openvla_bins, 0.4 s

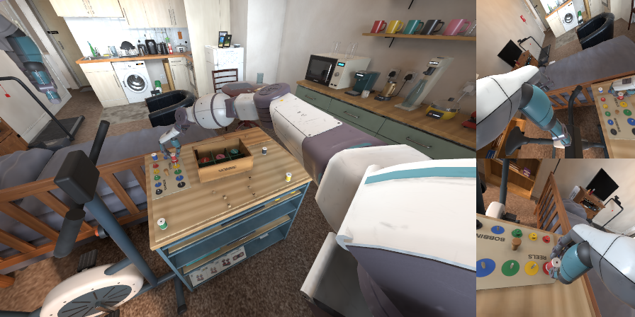R -365 -23 894, -1 76 65, -100 -1 0, 19, tips 21 39 153, 34 79 154, 9 78 155. L -491 -178 413, 0 76 65, 73 44 -52, 119, tips 22 14 152, 30 -130 154, 6 -130 154. Camera 621, 0 -77 -64

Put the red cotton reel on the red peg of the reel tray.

127 134 133 128 128 128 9 128 128 128 128 128 128 128 128 128 128 128 128 128 128 128 255 128 128 128 128 128 128 128 128 128
